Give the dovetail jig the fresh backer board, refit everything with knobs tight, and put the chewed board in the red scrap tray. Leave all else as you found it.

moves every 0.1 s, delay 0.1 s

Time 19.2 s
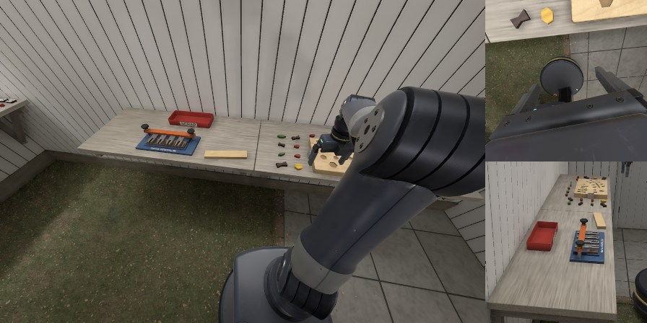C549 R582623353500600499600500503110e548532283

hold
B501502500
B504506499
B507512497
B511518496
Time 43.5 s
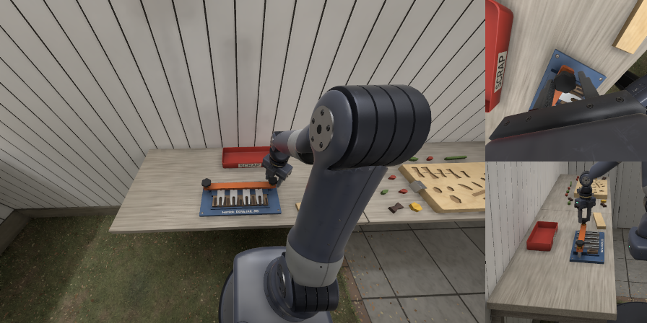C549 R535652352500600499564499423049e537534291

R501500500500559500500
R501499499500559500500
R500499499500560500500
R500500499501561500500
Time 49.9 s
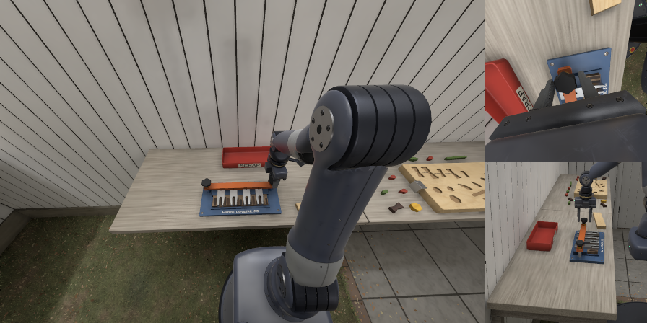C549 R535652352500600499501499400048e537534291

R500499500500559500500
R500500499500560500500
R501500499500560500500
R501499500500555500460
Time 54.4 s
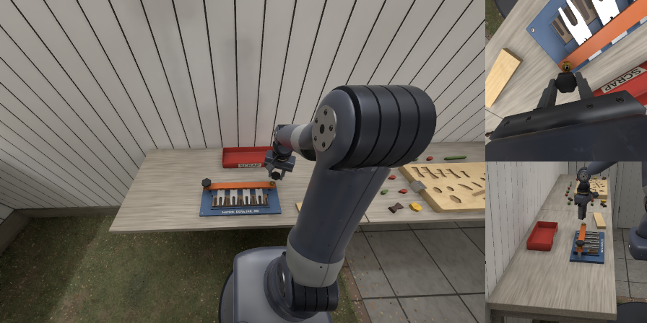C549 R539648357500600499409500542038e538534293

R528522534500546500500
R528523534501547499500
R528522534501547499500
R527521533501546500500
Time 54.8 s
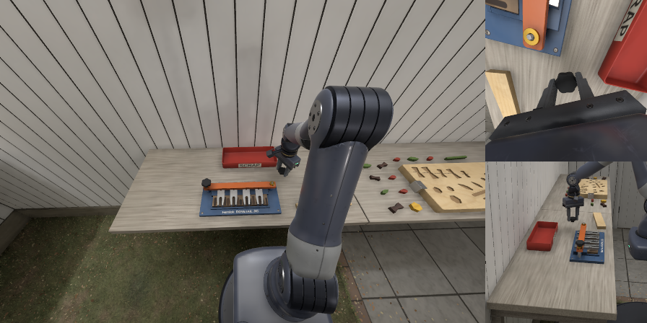C549 R551658371500600499455501589038e543542309

R525519529501542500500
R518515520500529499500
R511513512500518499500
R505511505501509500500
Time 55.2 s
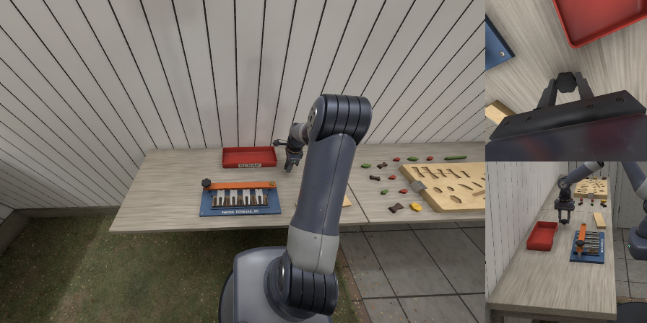C549 R561666383500600499512501599038e548552321

R501509501
R500505499
hold
hold
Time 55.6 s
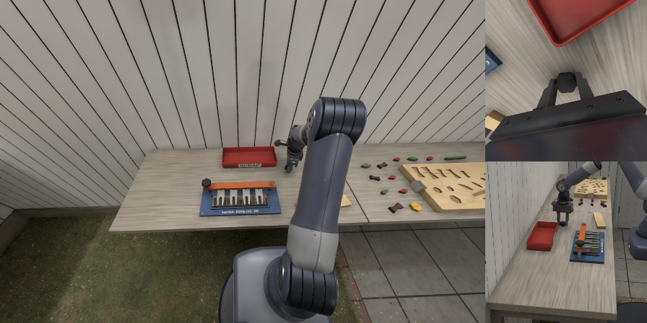C549 R562670385500600500520500598038e550554323

R499503499500500500516
hold
hold
hold
R500498499
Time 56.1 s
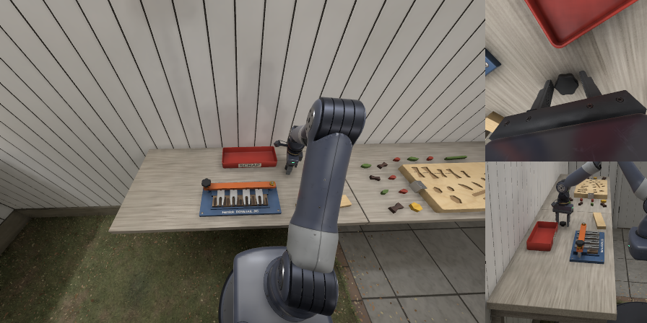C549 R562671384500600499520501598054e550554324

hold
hold
hold
R500492499
R500483499
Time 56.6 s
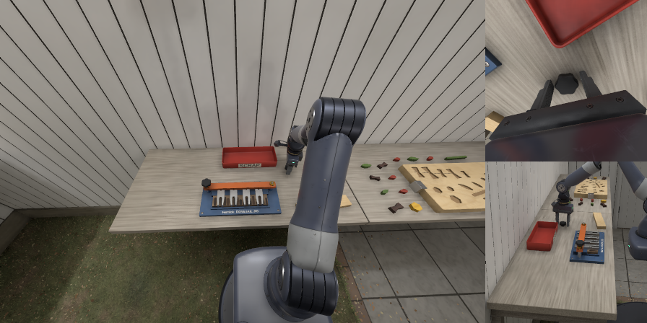C549 R562671384500600500520500598054e549554324

R500470498500501500500
R497458495500503500497
R490453487500511500500
R482456477500520500492
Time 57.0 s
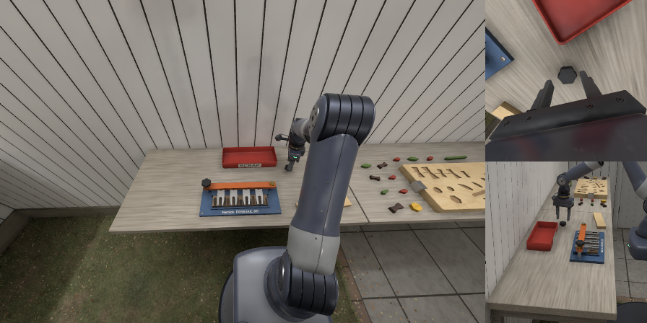C549 R562659384500600500522500598054e548549317

R474471466500530500500
R468486459500536501495
R465498456499539501500
R466505457499539500496
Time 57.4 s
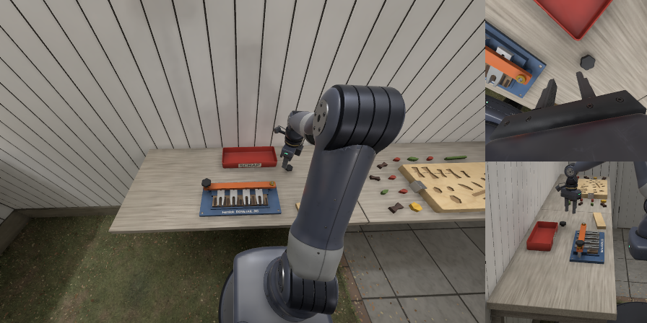C549 R551646371500600500559500580041e542538302

R470507462500535500500
R475507467500530501500
R484511479500520501500
R493516491500509500500
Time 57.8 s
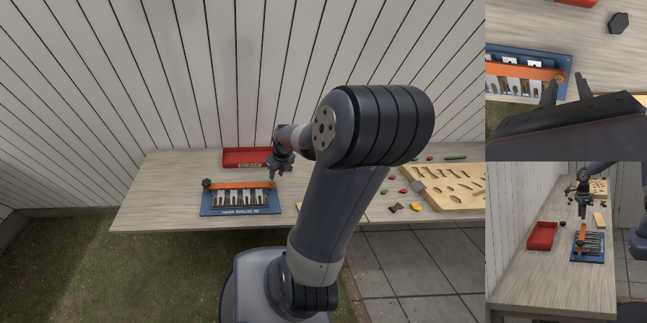C549 R537648354501600500592500540037e537534291

R498518497
R500515499500501501464
R501509499
hold
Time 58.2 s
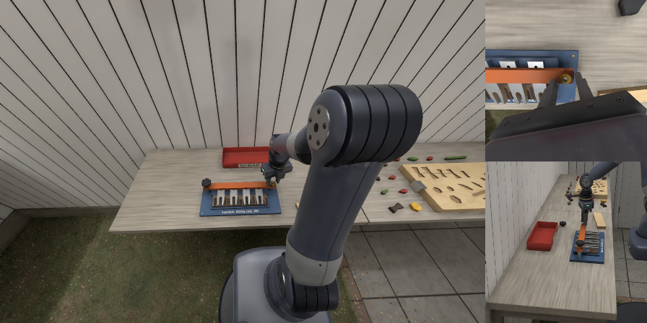C549 R535655352500600500595500532037e537535294

R500500500
hold
hold
hold
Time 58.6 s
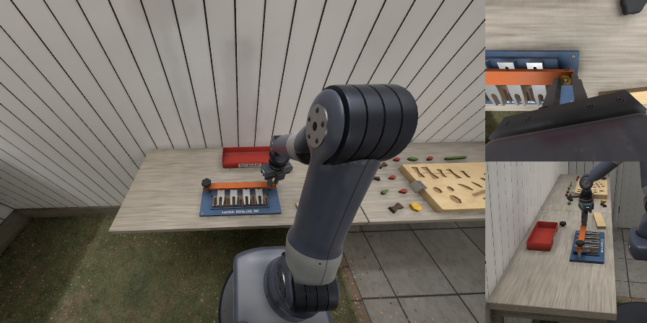C549 R535656352500600500595500532021e537535294

hold
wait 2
R501493499
R501487499
R501480499
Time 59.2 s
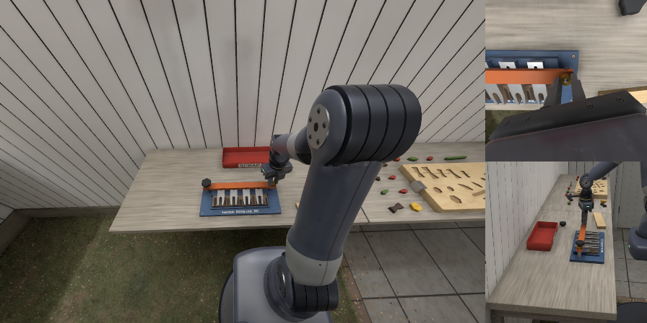C549 R535654352500600500595500532021e537535294

R503478500
R511486500500502500500
R521500500499504500500
R533511501499506500500
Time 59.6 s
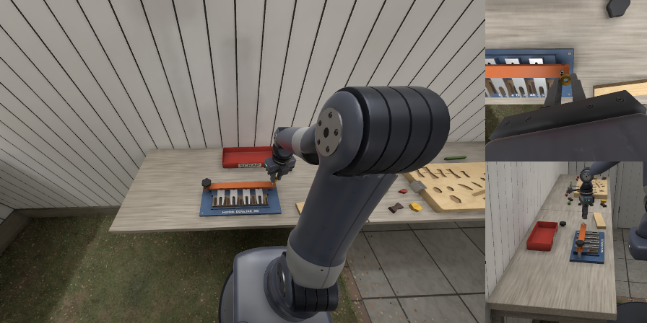C549 R539648352500600500595500530021e538533288

R542518502500507499500
R546522501501508499500
R548522501500509499500
R549522501500509500500
